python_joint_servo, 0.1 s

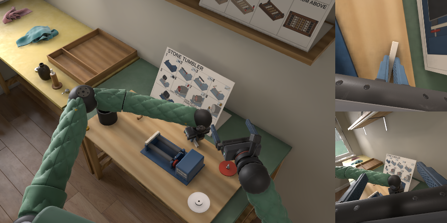R joints 57 33 -13 134 -123 75 24, 660 -144 447, 75 66 -7, 66 -75 2, 110. L joints 102 26 -108 94 -93 84 121, 845 67 27, 15 21 -97, 81 -58 0, 11. Torso joints 465. Base. Camera -13 -311 1248, 57 35 -74, 52 -86 0
right.servo_j([0.990, 0.575, -0.234, 2.344, -2.152, 1.305, 0.417])
right.gripper.move(0.110)
left.servo_j([1.774, 0.457, -1.884, 1.634, -1.632, 1.468, 2.119])
left.gripper.move(0.011)
torso.move(0.465)
base.move(0.000, 0.000, 0.000)

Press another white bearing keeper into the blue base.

left.servo_j([1.781, 0.461, -1.879, 1.637, -1.626, 1.475, 2.108])
left.gripper.move(0.000)
